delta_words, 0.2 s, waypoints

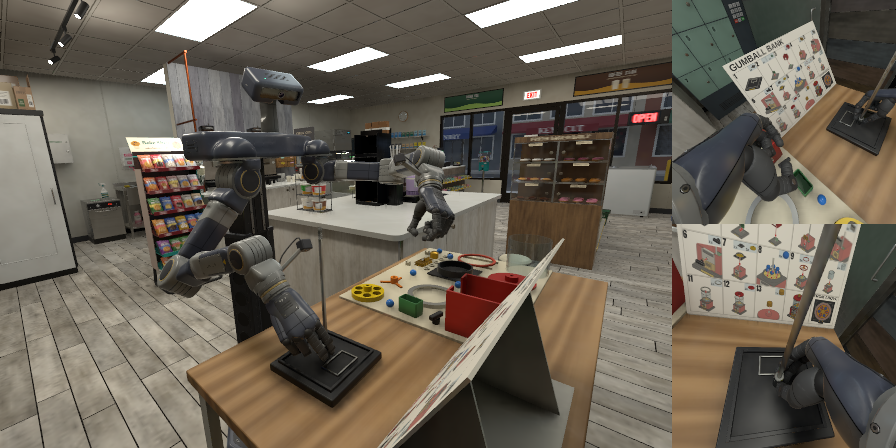R -40 371 538, 37 91 19, 45 0 -89, 5, tips 11 38 123, 24 60 126, 6 56 125, -9 40 58, -21 40 52. L 191 210 716, -40 91 -12, -34 -3 94, 13, tips 17 -27 106, 18 -67 107, 6 -44 74, -10 -40 66, -21 -39 60. Base. Camera 1314, -1 22 98, 100 4 0

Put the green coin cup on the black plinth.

R right 3 down 1 away 4 cw 23 close 5t509507498i498492497m499493497r500500500l500500499 L right 1 away 1 tipaway 0t501501501i500500500m500500500r500500499l500500500 B500500500
